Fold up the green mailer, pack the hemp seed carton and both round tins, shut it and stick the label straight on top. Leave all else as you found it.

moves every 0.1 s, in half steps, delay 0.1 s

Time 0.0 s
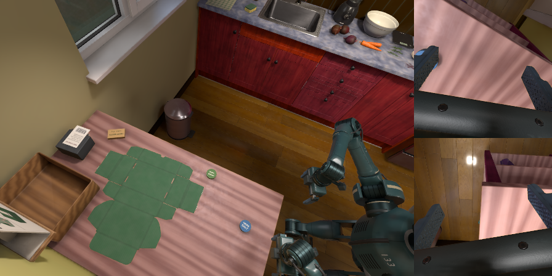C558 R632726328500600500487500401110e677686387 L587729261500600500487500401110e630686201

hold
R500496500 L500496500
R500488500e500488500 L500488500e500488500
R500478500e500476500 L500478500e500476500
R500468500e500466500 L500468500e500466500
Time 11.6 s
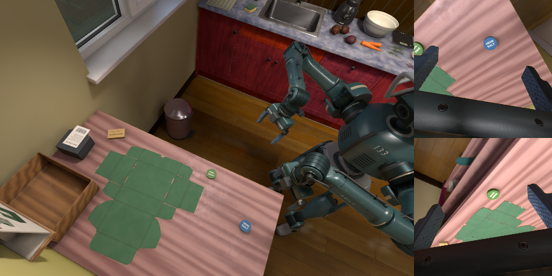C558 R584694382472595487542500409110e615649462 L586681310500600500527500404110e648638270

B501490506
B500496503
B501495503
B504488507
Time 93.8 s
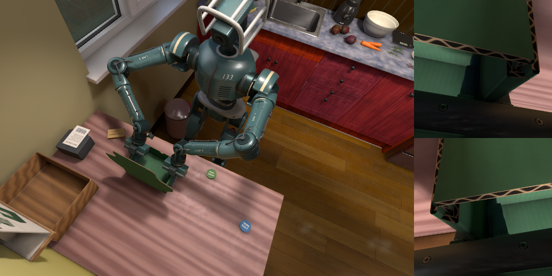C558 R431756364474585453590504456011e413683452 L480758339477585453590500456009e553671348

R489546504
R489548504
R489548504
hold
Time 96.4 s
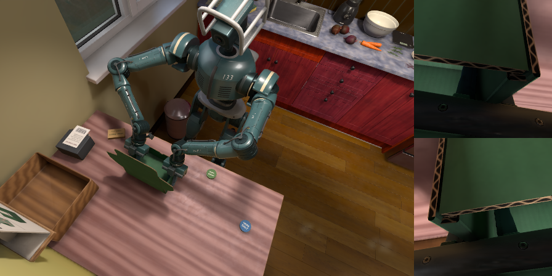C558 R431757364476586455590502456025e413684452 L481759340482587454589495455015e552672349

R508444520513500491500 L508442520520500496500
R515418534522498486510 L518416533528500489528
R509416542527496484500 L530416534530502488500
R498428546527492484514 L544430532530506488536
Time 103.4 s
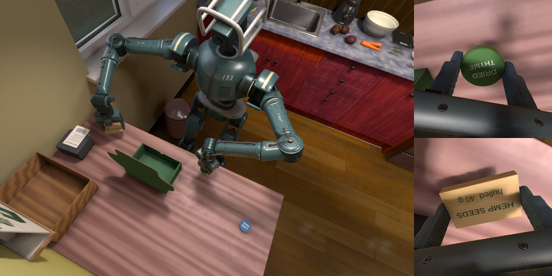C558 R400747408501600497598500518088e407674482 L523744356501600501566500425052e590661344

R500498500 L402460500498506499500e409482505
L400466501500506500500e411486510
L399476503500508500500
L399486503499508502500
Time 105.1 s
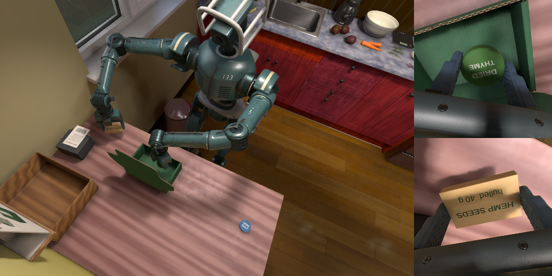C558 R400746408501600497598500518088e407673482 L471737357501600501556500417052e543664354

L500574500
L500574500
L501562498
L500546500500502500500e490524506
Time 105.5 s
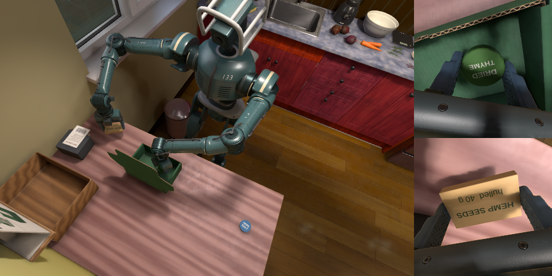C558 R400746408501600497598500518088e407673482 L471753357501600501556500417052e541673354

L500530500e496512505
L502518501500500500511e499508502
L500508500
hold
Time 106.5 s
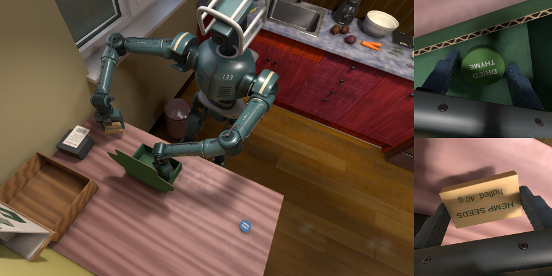C558 R400746408500600497598500518088e407673482 L471760357501600501556500417063e540677356

R536472457493514501500 L501446498
R552464443492518503500 L501426498
R562460436490522502500e502482454 L506420496e512450493
R566460432488524501500e504480451 L515422492500498500503e518448491
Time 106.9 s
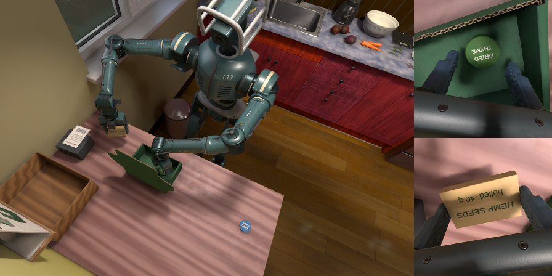C558 R410739397498600493600502506088e407672477 L471747357501600501556500417063e542671354

R569462431488524501500e507482444 L538438476498498499500
R570468432488524501500 L560458462498498499500
R571474430488524501500 L579476451499496497500
R571480425488522503500 L589488445497494496503
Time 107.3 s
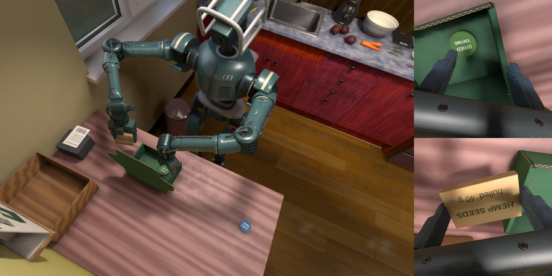C558 R425731382495599484599503487088e408668465 L482735351502600500557499418066e551662350

R571488425488522503500 L592498442e586486477
R569494425488522501500 L592504442498496499500e584490482
R567498421487522500500 L592508442e584498487
R565502420487520500500 L592512442500496500504e584504491
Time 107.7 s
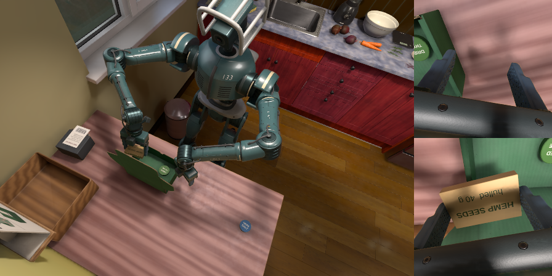C558 R441729365491597477595502470088e413667448 L502735338502600498560497420069e570659345

R557504427488516501500 L591512444500496500500e581504497
R545506439490514502500 L590516446498496499500
R529506458493510501500 L589518445498496499500
R517504475496504500500 L591518444501496498504
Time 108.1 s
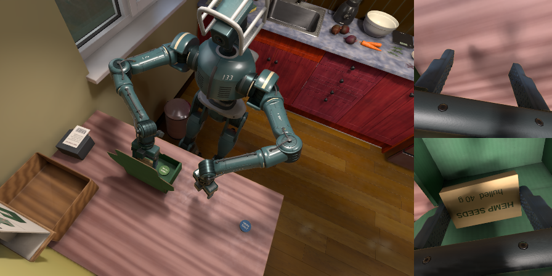C558 R453730351487595471591500459088e422668433 L522738326502600498563497422073e588660344

R508502488 L591518444e565512511
R504500497498500499500 L590520446500498500500e560510513
L589518445502496501500e553508514
L591518444502496501504
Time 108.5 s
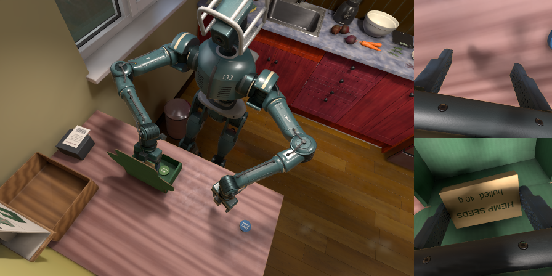C558 R454731348487594470590499457088e425669430 L543742313502600499564498423077e603663346

L591516444502496501500
L590514446
L580510449502498501500
L569510458
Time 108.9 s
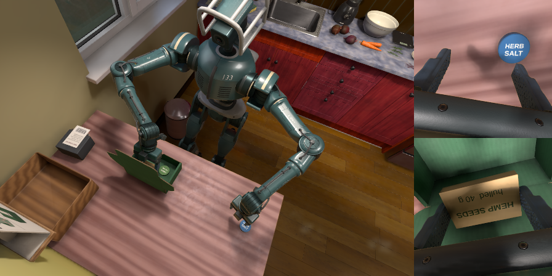C558 R454731348487594470591499458088e424669430 L563746301501600501566500425081e613667349

L550506471500498500500
L528502483e502496501
L512500493
hold
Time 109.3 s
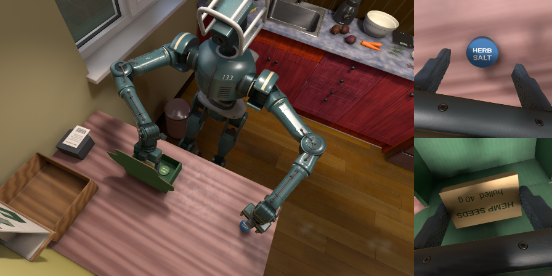C558 R454731348487594470591499458088e424669430 L572747296501600501567500426081e616668350

L500500500
hold
R500502500 L498502499
R500514500 L498508499
R500530500e503510495 L498518499
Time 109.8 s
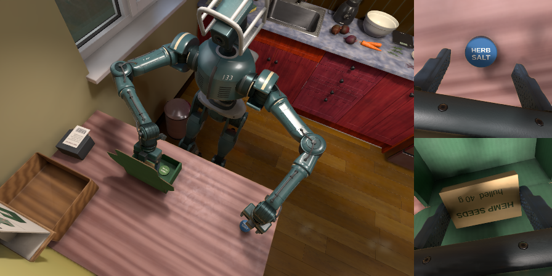C558 R454731348487594470591499458088e424669430 L572747295501600501567500426081e616668350

R502554501e503516493 L496536498
R503574504 L495550496500500500497
R502582505 L497552496
R501572503 L495542496500500500497
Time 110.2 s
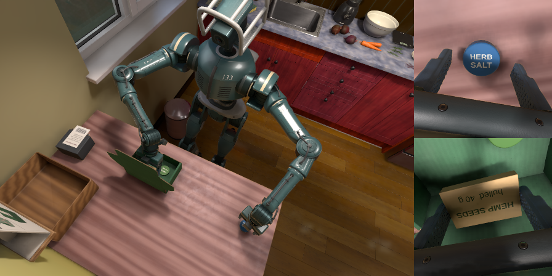C558 R454745349487594470590499457088e425674429 L571756295501600501567500426078e613671349

R502558501 L496530498
R501544498 L498518499
R499530497 L498508499
R497520496
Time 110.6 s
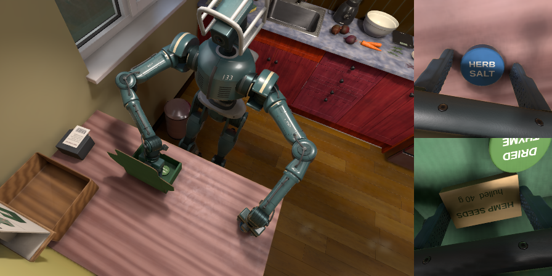C558 R455757348487594470590499457088e427681428 L571762294501600501567500426075e610674348

R498512499
L501500498500500500497
hold
R501506503501502498511 L500500500500498500497
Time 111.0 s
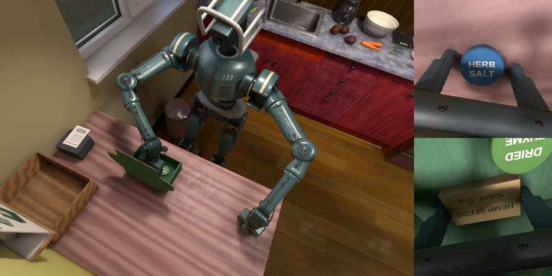C558 R454758348486594470591500458088e427683427 L571762294501600501567500426072e610674348

hold
L500500500500500500497
hold
L500500500500500500497
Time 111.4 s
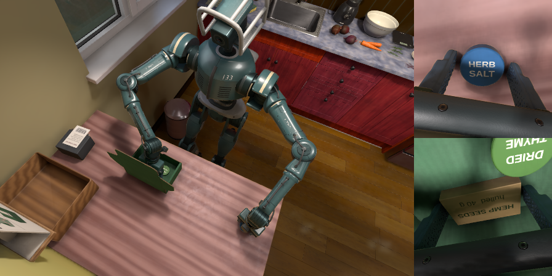C558 R454759348487594470590499457099e428683427 L571762294501600501567500426067e610674348

L500500500
L500500500500500500497
hold
L500500500500500500497
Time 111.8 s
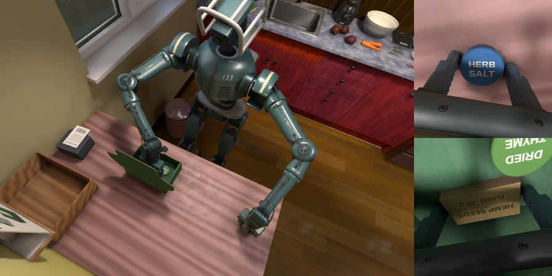C558 R454758348487594470590499457099e427683427 L571762294501600501567500426061e610674348

hold
L500500500500500500497
hold
L500500500500500500497
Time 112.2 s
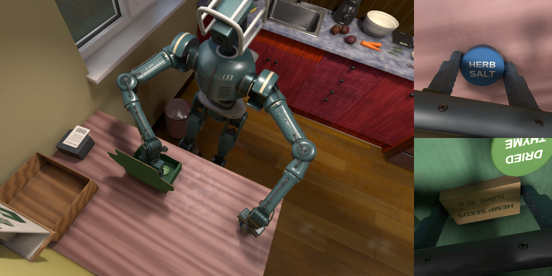C558 R454758348487594470590499457099e427683427 L571762294501600501567500426055e610674348

hold
L500500500500500500497
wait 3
R500488500 L500490500
R500472500 L500478500
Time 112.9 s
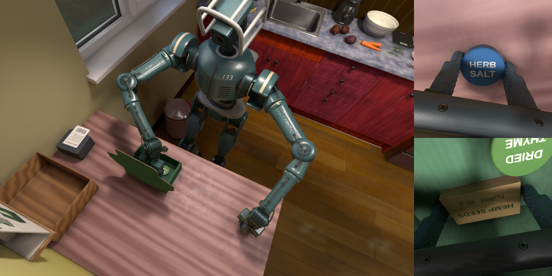C558 R454758348487594470590499457099e427683427 L571762294501600501567500426052e610674348

R500448500e492466503 L497462501
R500430500 L494450504
R496422503500498500500 L481446511499500502500e509472504
R493422510500494500497 L465452523
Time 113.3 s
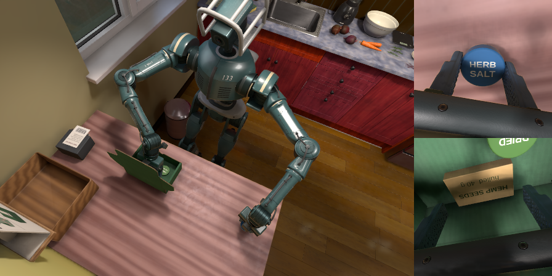C558 R454748348487594470590499457099e426677428 L570754294501600501567500426052e613672349

R478436527500488500500 L443464535496498503500
R461452544498480499500 L426474542496498505500
R445462556497470496497 L419478550496498505500
R435472562495462496500 L415480552496498505500e477480493
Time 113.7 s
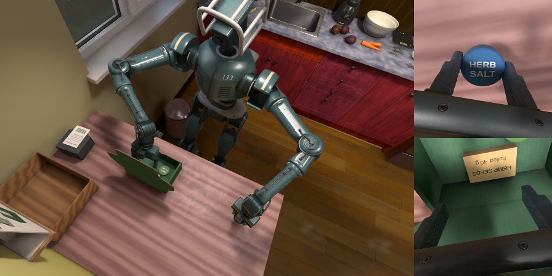C558 R449733354490594468594499466096e419670437 L559746302499600499568500427052e613667349

R428474559493456497497e456496601 L415480552496498505500
R425472550493450497500 L415480552496498505500
R427470536490446497497 L413482552495498506500
R429474524486442498500 L415484552496498505500
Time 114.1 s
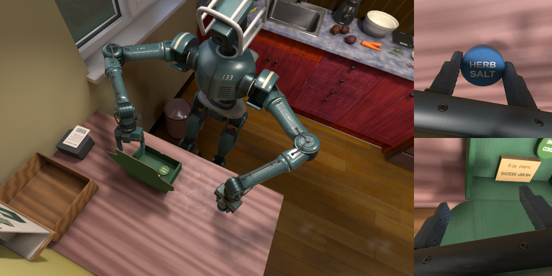C558 R434726367504592462600495499090e409669459 L539741313495600495569499428052e606662347

R434472508481440498497 L413482552496498505500
R441472494479442499500 L415482552496498505500
R450472480478444500497 L415484552496498505500
R458472471476446500500 L415486552496498505500e434486495
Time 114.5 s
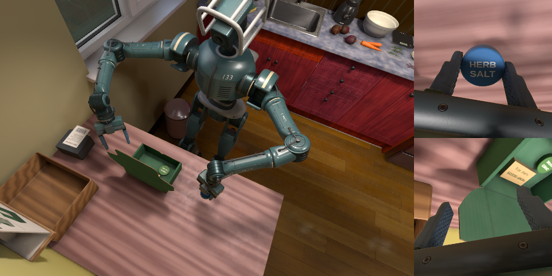C558 R419720369524586455591497542084e407672469 L520737325492599491571499429052e595661344

R467476467476450500497 L413486552495498506500e428484499
R475480468478458500500 L413486552495498506500e426488502
R484486477482472500497 L412486553496498505500e420492506
R492490485488484501500 L415488552496498505500e420492510
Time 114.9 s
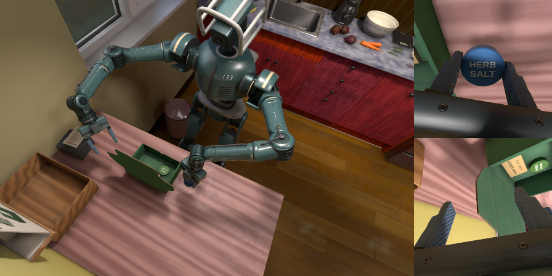C558 R411714362541577452569507572078e409675461 L501734337489598486572499430052e579658344

R496496494495492502497 L414492554497498505500e420496515
L412494553497498505500
R500500500500500500497 L412496553495496506500
L413496552495496506500
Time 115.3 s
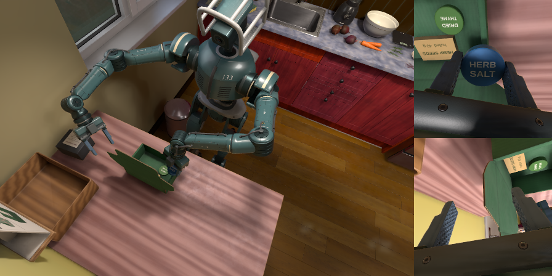C558 R410713360545575451564512576072e410676458 L482732348486598483573499432052e560657347

R500500500500500500497 L413500552496498505500e418504536
L413504552496498505500e418508543
R500502500500500500497 L423504545496498505500e431508542
L438504537
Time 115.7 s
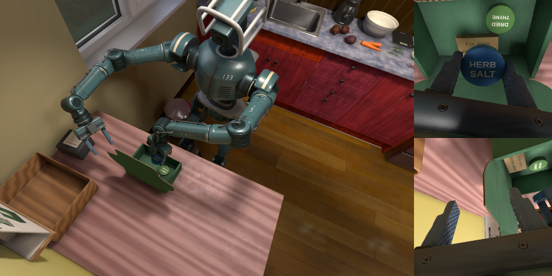C558 R410713360545575451564512576066e410676458 L464732358483597480575499433052e542659355

R500498500500500500497 L457502526498500504500
R500498500 L474502517
L488500507
hold
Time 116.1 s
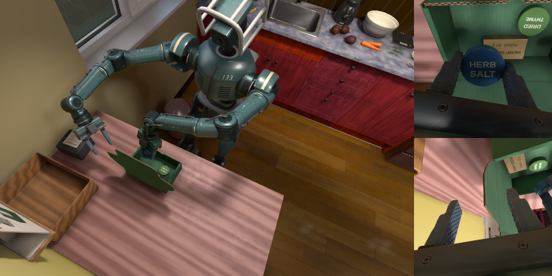C558 R410713360545575451564511576060e410676458 L452733366482596478575499434052e532661362

hold
L501514498
L500530500
L502554501
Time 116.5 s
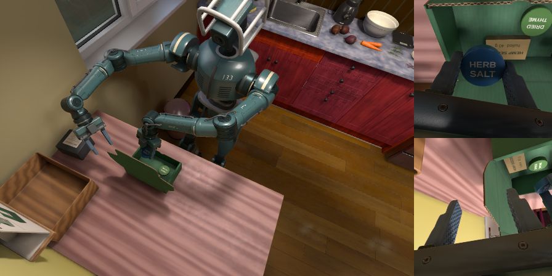C558 R410713360545575451564512576060e410676458 L451734366481596478575499434052e532662362

L501574503
L501580503e490540506
Re500500500 L501574503499500502500e489536508
L500560500e495532506
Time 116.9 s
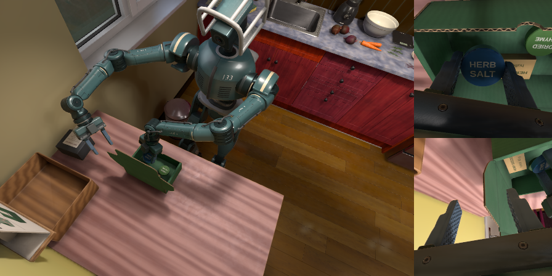C558 R410713360545575451564511576060e410676458 L452749367481596478575499434052e530670363

L500544500
L499528497
L497520496500500500511
hold
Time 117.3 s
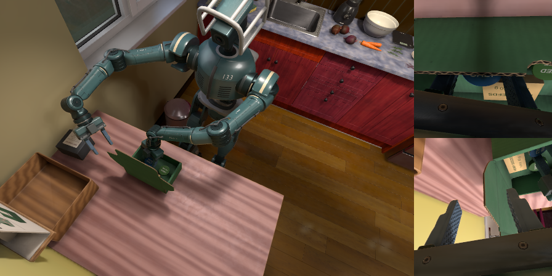C558 R410713360545575451564511576060e410676458 L451759367481595477575500434052e529676364

L500504500
hold
hold
hold
L500488500
